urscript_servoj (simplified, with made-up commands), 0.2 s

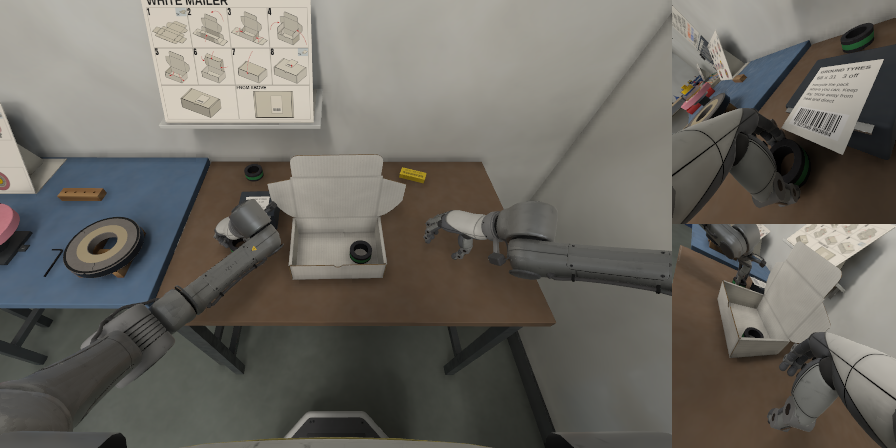R joints 41 72 -79 113 36 -20 34, 560 -279 140, 6 6 -100, 71 70 8, 59, tips 12 13 134, 24 88 135, 6 89 135, -12 89 131. L joints 27 22 -41 73 -2 -87 101, 652 297 22, 0 0 -100, -48 -88 0, 59, tips 13 -14 134, 25 -89 135, 6 -89 135, -11 -84 131. Torso joints 887. Base. Head 0 52. Camera 131 -1 779, 62 0 -78, 0 -100 0
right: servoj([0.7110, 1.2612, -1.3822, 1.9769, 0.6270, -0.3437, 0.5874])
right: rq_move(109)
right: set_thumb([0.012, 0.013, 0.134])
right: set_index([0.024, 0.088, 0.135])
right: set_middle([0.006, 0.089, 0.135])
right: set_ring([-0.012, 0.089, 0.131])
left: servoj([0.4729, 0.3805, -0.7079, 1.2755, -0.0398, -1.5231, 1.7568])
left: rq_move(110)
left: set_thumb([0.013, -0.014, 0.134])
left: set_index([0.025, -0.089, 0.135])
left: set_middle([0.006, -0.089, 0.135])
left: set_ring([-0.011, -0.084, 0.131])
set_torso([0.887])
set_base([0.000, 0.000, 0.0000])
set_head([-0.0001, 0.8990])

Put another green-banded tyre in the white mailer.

right: servoj([0.7083, 1.2611, -1.3806, 1.9773, 0.6242, -0.3437, 0.5883])
left: servoj([0.4570, 0.4080, -0.7086, 1.3695, -0.0296, -1.5871, 1.7547])
left: rq_move(145)
left: set_thumb([0.015, -0.046, 0.128])
left: set_index([0.023, -0.070, 0.132])
left: set_middle([0.006, -0.077, 0.133])
left: set_ring([-0.011, -0.083, 0.131])
set_base([0.000, 0.000, -0.0003])
set_head([-0.0013, 0.8990])
